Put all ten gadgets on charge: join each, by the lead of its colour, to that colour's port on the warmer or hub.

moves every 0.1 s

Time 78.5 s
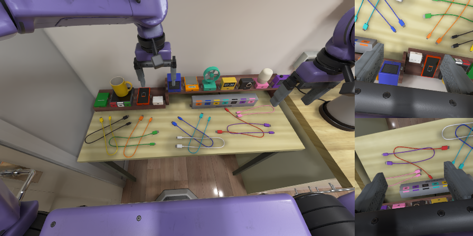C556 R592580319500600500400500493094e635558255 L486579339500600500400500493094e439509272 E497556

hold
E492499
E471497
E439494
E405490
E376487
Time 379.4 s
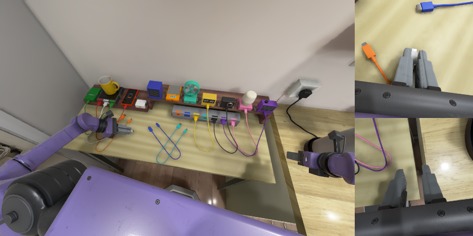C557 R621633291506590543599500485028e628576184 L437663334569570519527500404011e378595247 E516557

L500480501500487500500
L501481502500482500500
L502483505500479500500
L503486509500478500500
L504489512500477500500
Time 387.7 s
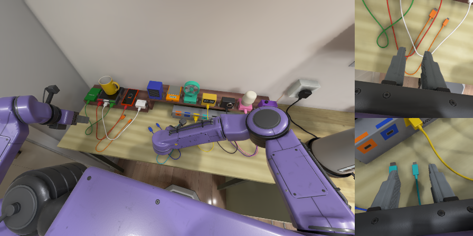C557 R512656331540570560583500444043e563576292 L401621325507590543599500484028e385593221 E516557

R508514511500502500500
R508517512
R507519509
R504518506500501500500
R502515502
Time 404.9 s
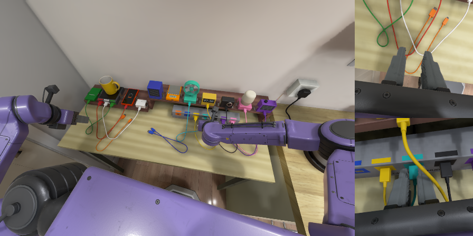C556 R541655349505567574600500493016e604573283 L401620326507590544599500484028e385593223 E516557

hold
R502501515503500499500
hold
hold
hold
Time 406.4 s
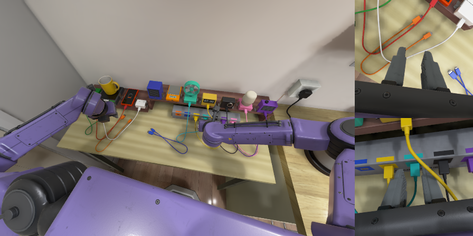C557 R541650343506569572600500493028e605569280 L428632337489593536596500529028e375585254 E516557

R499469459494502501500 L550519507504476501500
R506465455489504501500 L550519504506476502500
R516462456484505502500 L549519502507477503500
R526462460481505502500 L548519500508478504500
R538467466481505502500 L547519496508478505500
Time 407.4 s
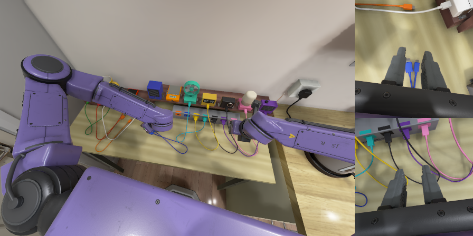C557 R568628317506590542599500485028e629554250 L465647335450578538561500579028e418558319 E516557

R563490483491500501500 L534517486508484510500
R562490484491501501500 L528517488506487509520
R555491486492500501500 L517517491504491506500
R546493488493500501500 L509516495502494503500
R534495491494500501500 L503512498
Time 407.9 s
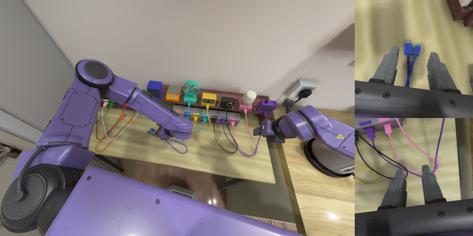C557 R591624312504595532599501485028e636558228 L473654331437569534548500588048e441565325 E516557

R524497494 L500508500
R514498496 L500504500
R509499498
hold
hold
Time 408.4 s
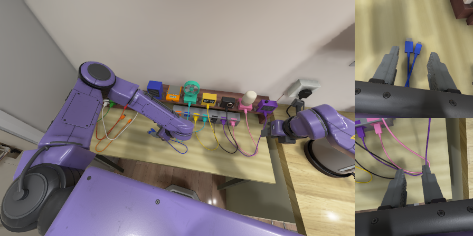C557 R596624310504595530599501485028e636560223 L474655331437570534547500588048e442567325 E516557

hold
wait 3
L497503502500501500460
L493507504500502500460
L490513506500504500463
L489517506500505500500
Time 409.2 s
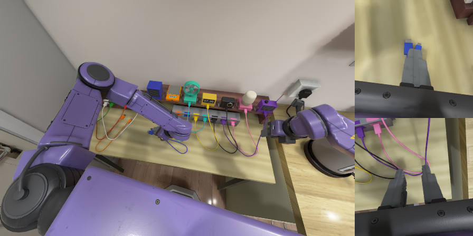C557 R596624310504595530599500485028e636560223 L472657332437570535549500587000e441568325 E516557

L491518505
L495517503
R500500500499500500500 L497513501500501500500
L499510500
hold
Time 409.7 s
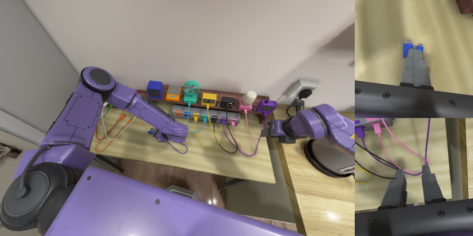C557 R596624310504596529599500485028e636560223 L470663333438570537552500586000e440571325 E516557

L500503500500500500525
hold
hold
hold
hold
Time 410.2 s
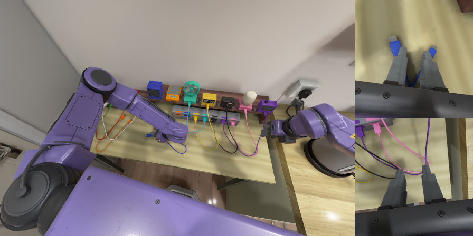C557 R596624310504596529599500485028e636560223 L470664333438569537552500586025e441572325 E516557

L499499500
L499495500
L500488500
L501482499500500499540
L503480498500500499540
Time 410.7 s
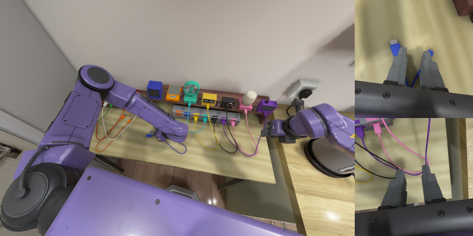C557 R596624310504596529599500485028e637560223 L470660333439570537552500585040e440570325 E516557

L503482497500500500540
L503487497500500500517
L503491498
L503494499
hold
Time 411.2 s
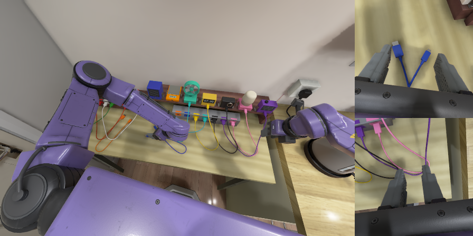C557 R596624310504596529599500485028e636560223 L471655332439570537552500585072e439566325 E516557

hold
hold
hold
L500502504500505500465
L500504508500511500500
L500506512500517500500
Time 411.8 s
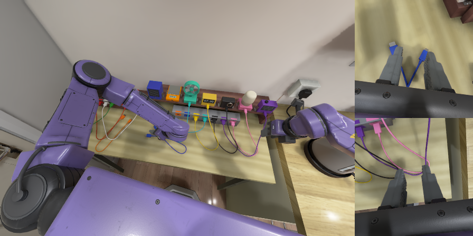C557 R596624310504596529599500485028e636560223 L472656333442570541558500582037e439566325 E516557

L500507514500520501500
L500510516500522500500
L500512516500522500500
L500515513501518500500
L500516509501513500500
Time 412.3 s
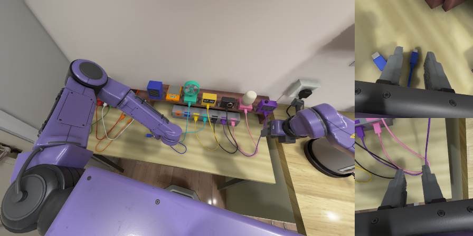C557 R596624310504596529599500485028e637560223 L472660339455570556578500562037e437565325 E516557

L500515505500508500500
L500512502
L500509500
L500505500
hold
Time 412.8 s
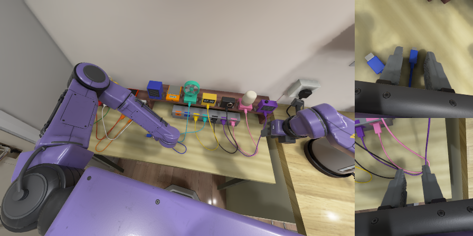C557 R596624310504596529599500485028e636560223 L472665340458570558581500558037e437568325 E516557

hold
L500501500500500500463
hold
hold
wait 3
L500492500500501500500
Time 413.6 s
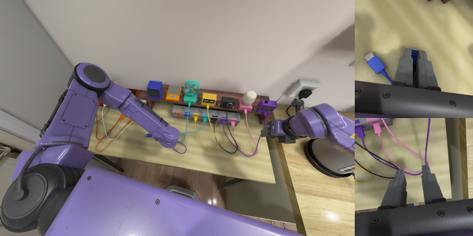C557 R596624310504596529599500485028e636560223 L472665340458570558581500558011e437568325 E516557

L500484500500503500500
L500475501500508500500
L500472502500513500500
L498470505500518500500
L497469507500521500500
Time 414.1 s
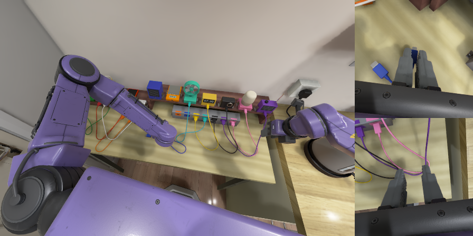C557 R596624310504596529599500485028e636560223 L472656341466570563588500548011e432560324 E516557

L496468510500523500500
L495467511500524500500
L495467512500524500500
L495467513500524500500
L496469515501524500500
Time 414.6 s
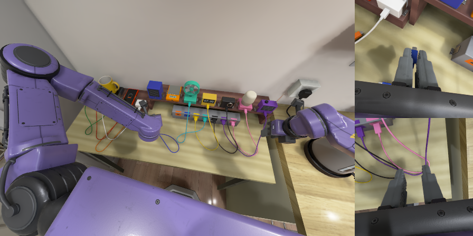C557 R596624310504596529599500485028e636560223 L470643345488570570599500516011e414549315 E516557

L497472517501524500500
L499479522501521500500
L502488527500517500500
L503496527500511500500
L504500523500507500500
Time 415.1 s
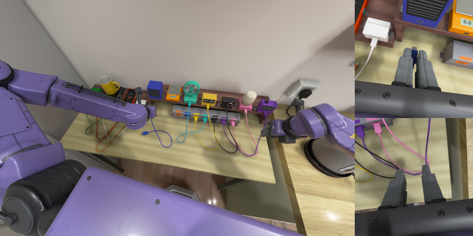C557 R596624310504596529599500485028e637560223 L470635355508570571599500488011e399547303 E516557

L503501515500504499500
L502500508
L500500503
hold
hold
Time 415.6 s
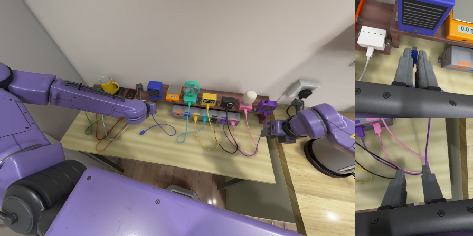C557 R596624310504596529599500485028e637560223 L470635358511570571599499485011e398548303 E516557

hold
hold
hold
hold
hold
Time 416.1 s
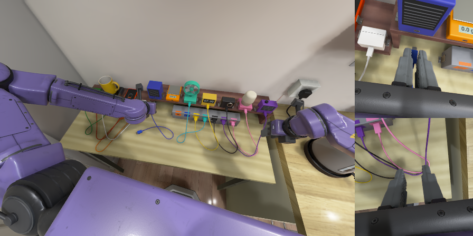C557 R596624310504596529599500485028e636560223 L470635358511570571599499485011e398548303 E516557

hold
hold
hold
hold
hold
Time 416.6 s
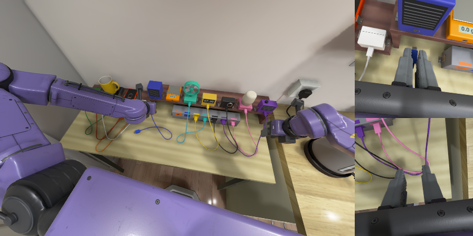C557 R596624310504596529599500485028e636560223 L470635358511570571599499485011e398548303 E516557

hold
hold
hold
hold
hold
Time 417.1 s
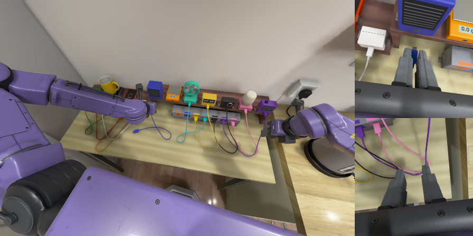C557 R596624310504596529599500485028e636560223 L470635358511570571599499485011e398548303 E516557

hold
hold
hold
hold
hold
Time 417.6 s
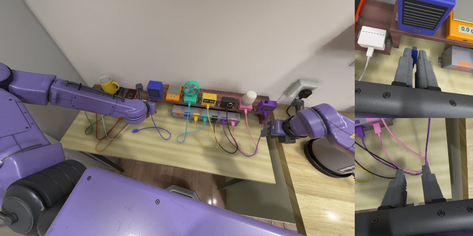C557 R596624310504596529599500485028e636560223 L470635358511570571599499485011e398548303 E516557

hold
hold
L501500505
L502500510
L502500514
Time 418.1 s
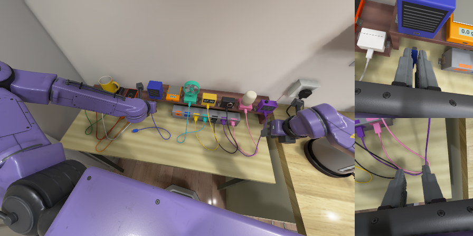C557 R596624310504596529599500485028e637560223 L470635360511570571599500485011e398548304 E516557

L503501515
L502500514
L502500512
L501500510
L501500508
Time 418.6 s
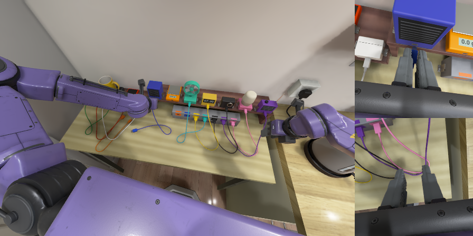C557 R596624310504596529599500485028e637560223 L471635365511570571599500485011e400548305 E516557

L501500507
L501500507501501500500
L502500509502501500500
R500500500 L502500513
L503499516502500500500
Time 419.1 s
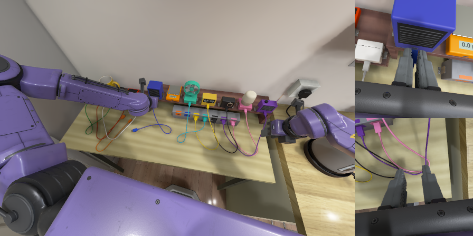C556 R596624311504596529599500485028e637560224 L472636368511570571599500484011e402548307 E516557

L503499518
R501501503500500500500 L502500518504499499500
L502500516507500499500
hold
hold
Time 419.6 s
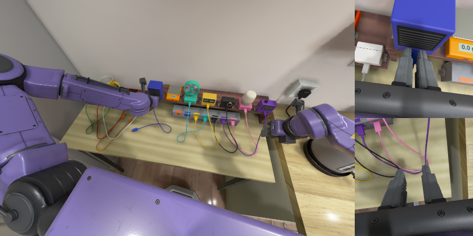C556 R596623311504595530599500485028e637560225 L472636370511568573599500484011e402549309 E516557

hold
L502500515504500499500
hold
hold
hold
L501500508500500500500
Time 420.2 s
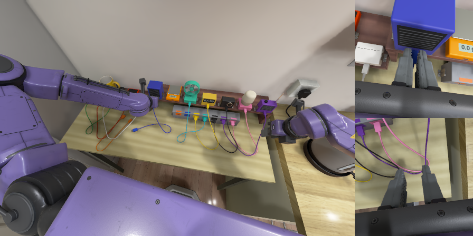C556 R596623311504595530599500485028e637560225 L472636370512567573599500485011e402549309 E516557

L500500502497500501500
L500500500
L501500500499500500517
L500500500
R499500500
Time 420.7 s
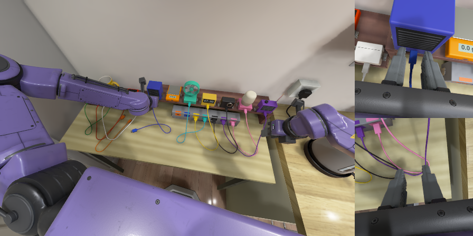C557 R596624310504596529599500485028e637560223 L471635368511570571599500485028e402548306 E516557

L499500500500500500500
L499498499
L499492496500499500500
L498485491499498500500
L497483485498493500500
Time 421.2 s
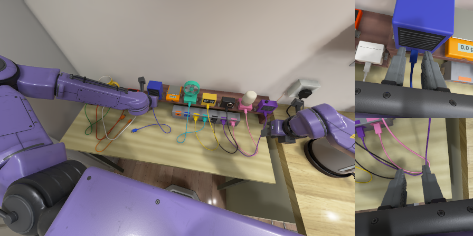C557 R596624310504596529599500485028e637560223 L471633367510570571599500486028e400547305 E516557

L496485480496487500500
R501500499 L496490477494481500500
L495493476493478500500
L495497475493476500500
L493498476493476500500
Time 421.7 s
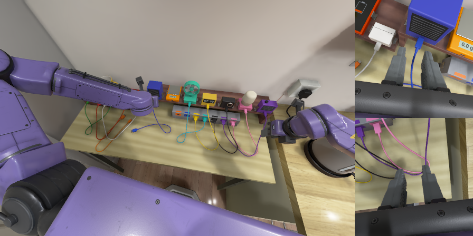C557 R596624310504596529599500485028e636560223 L469629358494575566600499510028e404542306 E516557

L493499476493475500500
L492500476494476499500
L492502476495475499500
L491503476496475498500
L491504476497475499500e515497508
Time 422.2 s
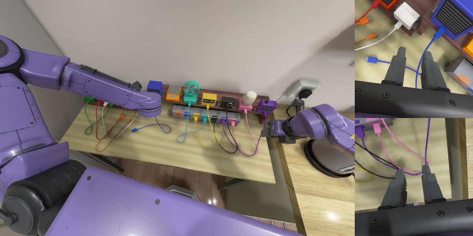C557 R596624310504595529599500485028e637560223 L466629348474580554590500543028e411539309 E516557

L489505476498475499500e514498507
L488506477499475500500
L488508478500475500500
L487510479501474501500
L487511481501474502500
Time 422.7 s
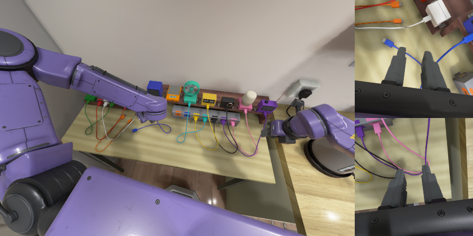C557 R596624310504595529599500485028e636560223 L462632339458581541569500572028e416540312 E516557

L486512483501475503500
L486513485501475503500
L486514487502475503500
L486515490502475503500
L486516494502475504500
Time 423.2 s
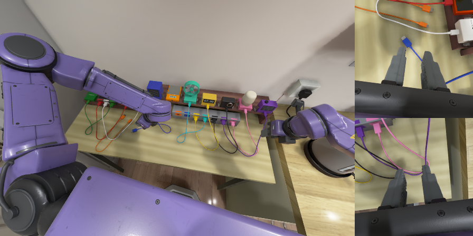C557 R596624310504595529599500485028e636560223 L456637333442578525540500592028e420545316 E516557

L485517497501475504500
L486518500501475505500
L486518503500475504500
L487517505500475504500
L488517507500476504500
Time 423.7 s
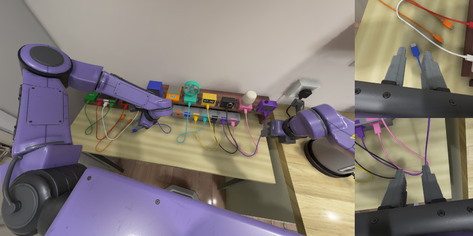C557 R596624310504595529599500485028e636560223 L450645333433574503505500600028e422552319 E516557

L489517508500476504500
L490517510500476504500
L492516509500478503500
L494515507500482503520
L496514504500487502500
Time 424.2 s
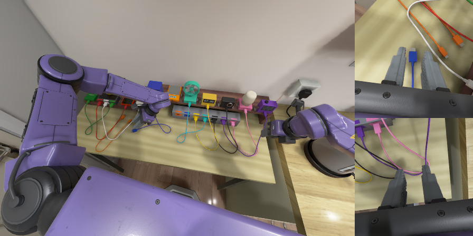C557 R596624310504595529599500485028e636560223 L446651336431570480473500596037e424560321 E516557

L497513502500491501500
L499509501500494500500
L500506500
hold
hold
